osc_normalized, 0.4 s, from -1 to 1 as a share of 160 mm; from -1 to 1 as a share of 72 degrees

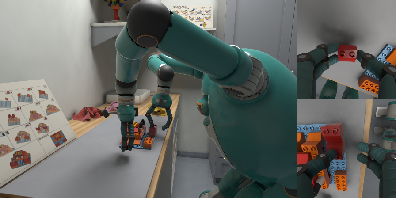R 347 -42 66, 12 1 -99, -99 1 -12, 35, tips 0 -26 144, 12 26 146, -12 26 146. L 439 182 57, 1 1 -100, 41 -91 0, 27, tips 0 23 145, 12 -21 147, -12 -20 146. Base. Camera 259 883 338, 14 -98 -16, -99 -14 1

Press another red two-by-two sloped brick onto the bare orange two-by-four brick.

[0.000, 0.000, 0.102, 0.000, 0.000, 0.000, 0.40, 0.000, 0.000, 0.000, 0.000, 0.000, 0.000, 0.000, 0.000, 0.000, 0.000, 0.000, 0.000, 0.000, 0.000, 0.000, 0.81, 0.000, 0.000, 0.000, 0.000, 0.000, 0.000, 0.000, 0.000, 0.000, 0.000, 0.000, 0.000]
